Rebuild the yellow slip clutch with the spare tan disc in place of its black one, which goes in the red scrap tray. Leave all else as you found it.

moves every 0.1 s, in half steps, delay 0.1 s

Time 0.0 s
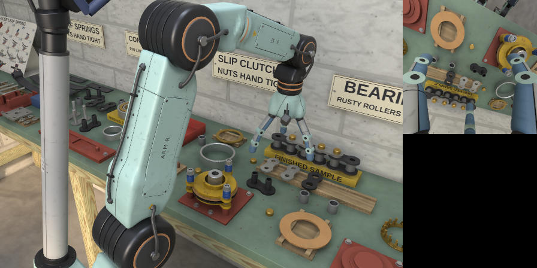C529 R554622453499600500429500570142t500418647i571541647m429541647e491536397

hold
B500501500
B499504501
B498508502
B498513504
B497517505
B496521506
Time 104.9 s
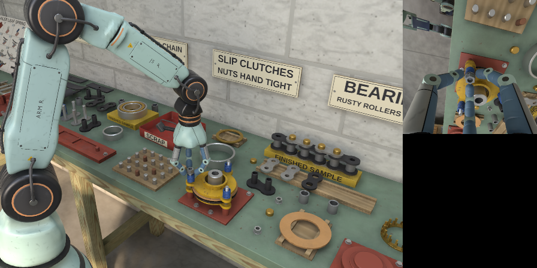C529 R493649463499600500592501540026t500479647i519510646m481511646e428537433

R500500500500618500500
R500500500498616499500
R500500500498618499500
R500500500501618498500
R500500500501618498500
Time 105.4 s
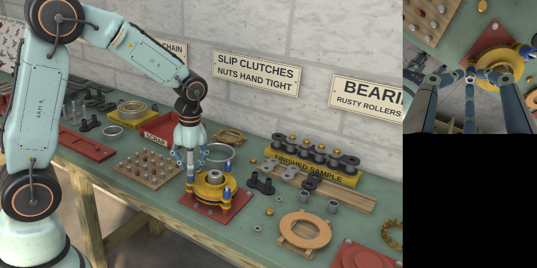C529 R493649463499600499583500444026t500479647i519510646m481511646e428537433

R500500500500618500500
R500500500500610500500
R500500500500568500500
R500500500500524500500
R500500500500504500500
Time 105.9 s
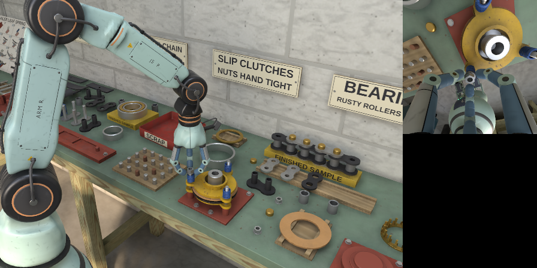C529 R493649463499600500502500400026t500479647i519510646m481511646e428536433

hold
R500500500500508500500t500505500i496498500m504498500
R500500500500548500500
R500500500500588500500t500505500i496498500
R500500500500582500500t500505500i496498500m504498500
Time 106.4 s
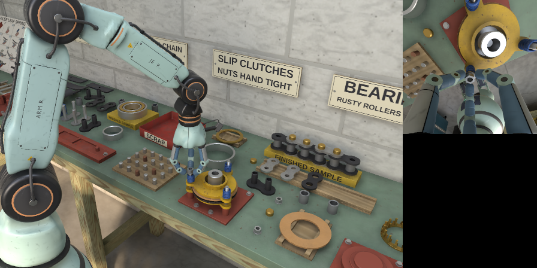C529 R493649463499600500484500401020t500483647i516509646m483509646e428536433

R500500500498552499500t500505500i496498500
R500500500498506499500t500500499i496498500m504498500
R499500497500462500500i500501500m504498500
R499500497500434500500t500506497i495497497m504498498
R500500500500422500500t500512496i489494494m509495495
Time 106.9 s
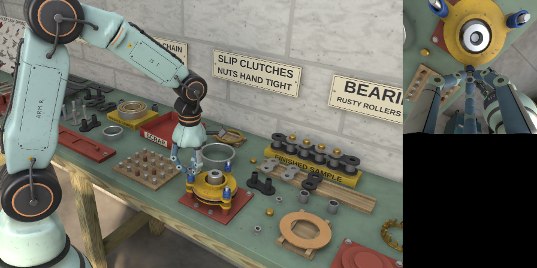C529 R493649463500600500458499409015t500484647i513508647m487507647e428536433

R500500500500406500500t500516493i485490491m513493491
R500500500500396500500t500516493i485489491m515492491
R500500500500392500500t500515493
R500500500499390502500
R500500500499390502500i485488490m514491491
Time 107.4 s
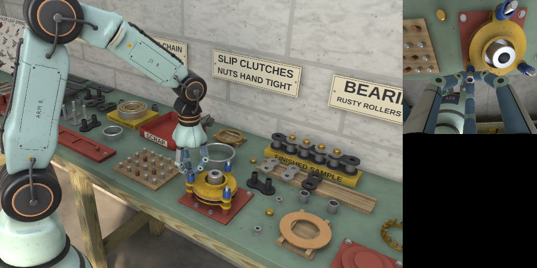C529 R493649463500600500544500410011t500487647i512508646m488507646e427536433

R500500500499390502500
R500500500502390501500
R500500500502388501500
R500500500500390500500
R500500500498390499500t500514493i486488491
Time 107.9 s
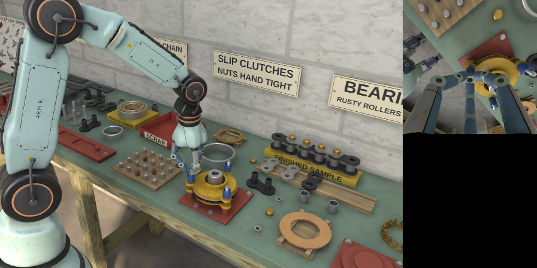C529 R493649463500600500600500504011t500487647i512508646m488507646e428536433

R500500500500390500500
R500500500499388502500
R500500500499390502500
R500500500500390500500i487487491
R498500499500390500500
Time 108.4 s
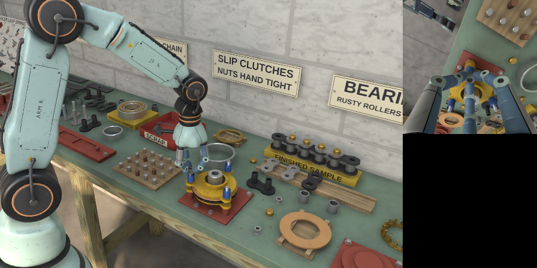C529 R493649463499600500556501583011t500487647i511508646m488507646e428536433

R498500499500390500500
R500500500500390500500
R498500499500390500500
R498500499500390500500
R498500499500390500500
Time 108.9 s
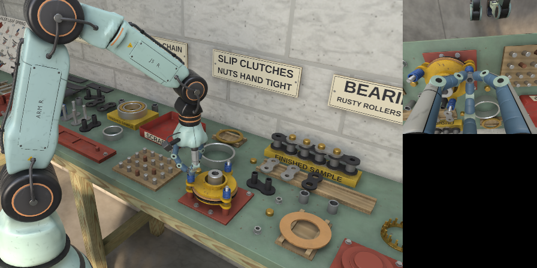C529 R493649463499600500456500590011t500487647i512507646m488507646e428536433

R498500499500390500500
R498500499500390500500
R498500499500390500500i488487491m515491490
R498500499500396500500
R498500499500438500500
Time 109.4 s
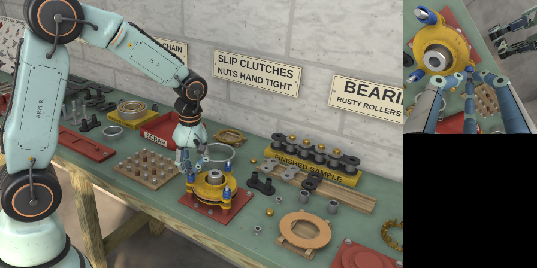C529 R493649463500600500400500498011t500486647i512507646m488507646e428536433

R500500500500478500500
hold
Rt500513494i490489493m512493493
Rt500508496i494493496m507496496
R500500500500502500500t500503499i498497499m503498499
R499500497500512500500t500499500i501500500m499500500
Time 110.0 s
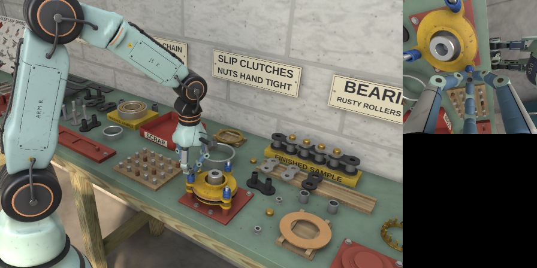C529 R493649463500600500402500479012t500486647i512507646m488507646e428536433

R501500498500552500500t500497500i502501500m498501500
R500500500500594500500t500496499i504502499m496502499
R500500500500614500500t500493499i506504500m494503500
R500500500500618500500t500495499m494503500
R500500500500618500500t500498500i502502501m497501501
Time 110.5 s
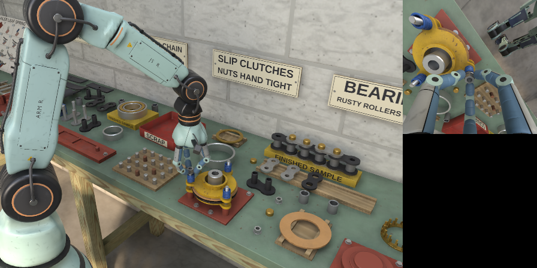C529 R493648463500600500412500548025t500479647i518509646m483510646e428536433

R500500500500618500500
R500500500500618500500m501500500
R500500500500616500500
R500500500500618500500
R500500500500620500500
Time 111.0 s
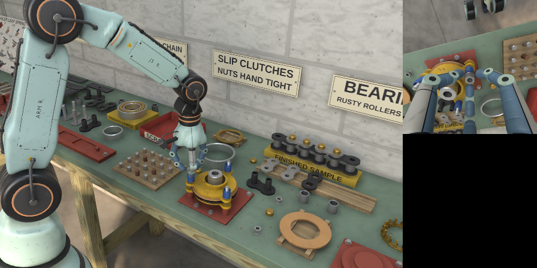C529 R493648463499600500493500600027t500478647i519511647m481511647e428536433

R500500500500618500500
R500500500500618500500
R500500500500618500500
R500500500500616500500
R500500500500616500500
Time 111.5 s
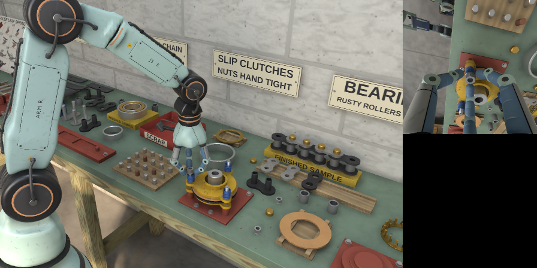C529 R493648463499600500587501549027t500478647i519511647m481511646e428536433

R500500500500616500500
R500500500500620500500
R500500500500620500500
R500500500500618500500
R500500500498618499500
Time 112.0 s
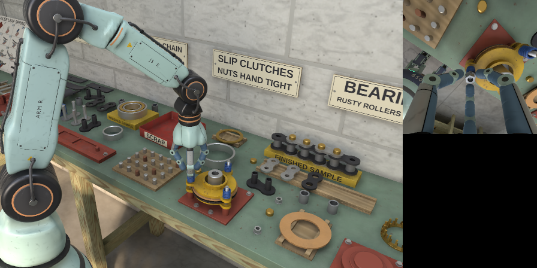C529 R493648463499600500576501435027t500478647i519511647m481511646e428536433

R500498500498616499500
R500498500500610500500
R500500500500568500500
R500500500500526500500
hold
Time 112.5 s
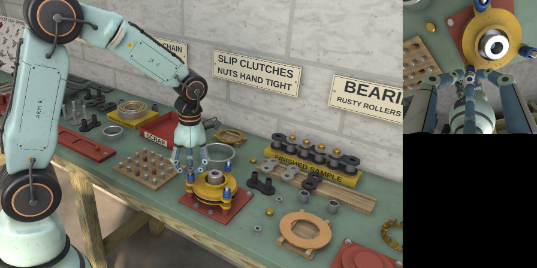C529 R493648463499600500502500400027t500478647i519511647m481511646e428536433

hold
R500502500500544500500t500505500i495497500m504497500
R500502500500584500500
R500500500500566500500t500505500i495497500m504498500
Rt500505500i495497500m504498500
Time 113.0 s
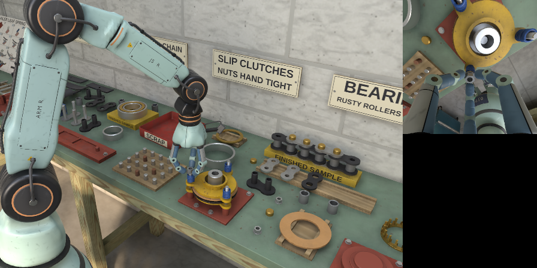C529 R493648463499600500463500407019t500483647i515508647m484509647e428536433

R500500500500484500500t500505500i495497500m504498500
R500500500500456500500t500500499i499500499m504497500
R498500499500436500500t500503499i496498498m501499499
R498500499500420500500t500508497i491493495m507497496
R500500500500402500500t500512495i486490492m512495493
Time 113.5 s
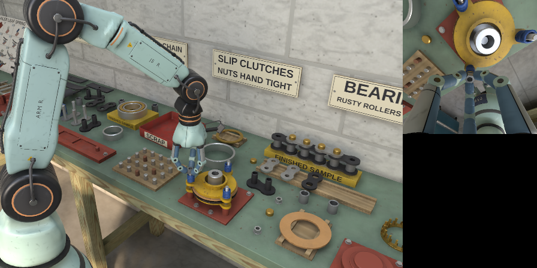C529 R493648463499600500486500401014t500484647i513509647m487506647e428536433

R500500500500392500500t500512494i485489491m513494493
R500500500500386500500t500513493i484488490m514493492
R498500499500382500500t500514493i483487489m516492491
R498500499500382500500
R500500500500382500500
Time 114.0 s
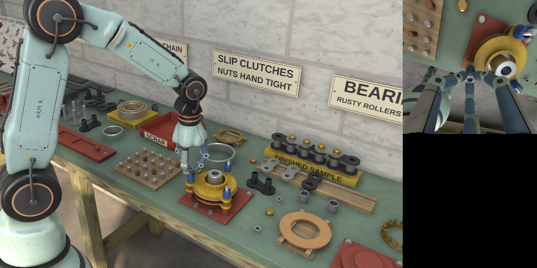C529 R493648463500600500583500445011t500486647i512508647m488507646e427536433

R500500500500384500500
R500500500500386500500
R500500500499382502500
R500500500499384502500
R498500499500384500500
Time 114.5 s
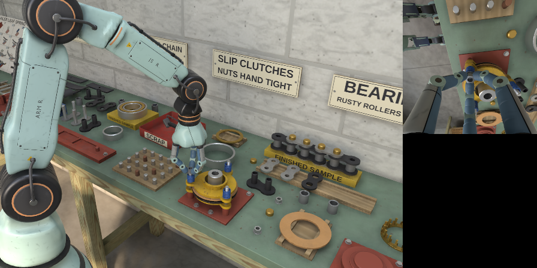C529 R493648463500600500592500540011t500486647i512508647m488507646e427536433

R498500499500382500500
R498500499500384500500i484486489m516493491
R498500499500382500500
R498500499498382499500
R498500499498384499500
